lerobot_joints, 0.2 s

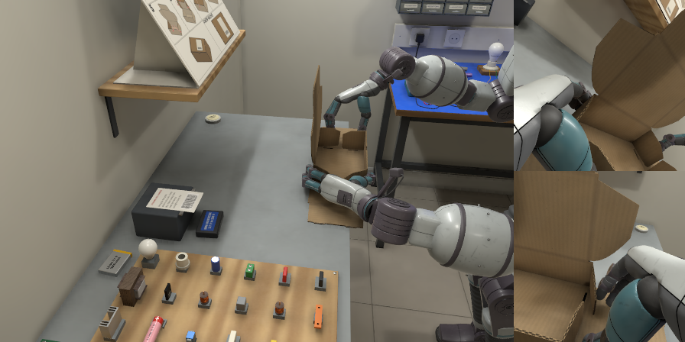R joints 12 24 -8 128 24 -71 36, 552 -156 851, 7 40 -91, 99 -10 3, 53, tips 22 21 153, 30 94 154, 6 95 155. L joints 10 13 -1 106 82 -53 11, 570 72 843, -2 -97 -24, -100 2 1, 119, tips 22 20 147, 30 -139 146, 6 -139 149. Torso joints 513. Base. Camera 626 1035 1467, 14 -82 -55, -99 -17 -1
{"right_j1.pos": 12.3, "right_j2.pos": 24.0, "right_j3.pos": -8.5, "right_j4.pos": 127.7, "right_j5.pos": 24.2, "right_j6.pos": -70.7, "right_j7.pos": 36.3, "right_grip.pos": 45, "right_thumb_x.pos": 21.6, "right_thumb_y.pos": 21.2, "right_thumb_z.pos": 153.3, "right_index_x.pos": 29.5, "right_index_y.pos": 94.5, "right_index_z.pos": 154.4, "right_middle_x.pos": 5.6, "right_middle_y.pos": 95.0, "right_middle_z.pos": 154.6, "left_j1.pos": 10.3, "left_j2.pos": 12.7, "left_j3.pos": -0.5, "left_j4.pos": 105.7, "left_j5.pos": 82.1, "left_j6.pos": -52.5, "left_j7.pos": 10.5, "left_grip.pos": 100, "left_thumb_x.pos": 21.5, "left_thumb_y.pos": 19.9, "left_thumb_z.pos": 146.8, "left_index_x.pos": 30.1, "left_index_y.pos": -139.0, "left_index_z.pos": 146.3, "left_middle_x.pos": 6.5, "left_middle_y.pos": -139.1, "left_middle_z.pos": 148.5, "t1.pos": 513.0, "forward.pos": 0.0, "left.pos": 0.0, "turn_left.pos": 0.0}

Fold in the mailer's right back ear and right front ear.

{"right_j1.pos": 12.3, "right_j2.pos": 23.6, "right_j3.pos": -9.3, "right_j4.pos": 127.7, "right_j5.pos": 23.7, "right_j6.pos": -70.7, "right_j7.pos": 36.2, "right_grip.pos": 43, "right_thumb_x.pos": 21.5, "right_thumb_y.pos": 21.2, "right_thumb_z.pos": 153.6, "right_index_x.pos": 29.5, "right_index_y.pos": 94.1, "right_index_z.pos": 154.7, "right_middle_x.pos": 5.6, "right_middle_y.pos": 94.1, "right_middle_z.pos": 154.6, "left_j1.pos": 10.3, "left_j2.pos": 12.7, "left_j3.pos": -0.6, "left_j4.pos": 105.8, "left_j5.pos": 81.9, "left_j6.pos": -52.5, "left_j7.pos": 10.7, "left_grip.pos": 100, "left_thumb_x.pos": 22.0, "left_thumb_y.pos": -2.5, "left_thumb_z.pos": 152.1, "left_index_x.pos": 29.6, "left_index_y.pos": -125.0, "left_index_z.pos": 150.9, "left_middle_x.pos": 5.8, "left_middle_y.pos": -128.6, "left_middle_z.pos": 150.4, "t1.pos": 512.9, "forward.pos": 0.0, "left.pos": 0.0, "turn_left.pos": 0.0}
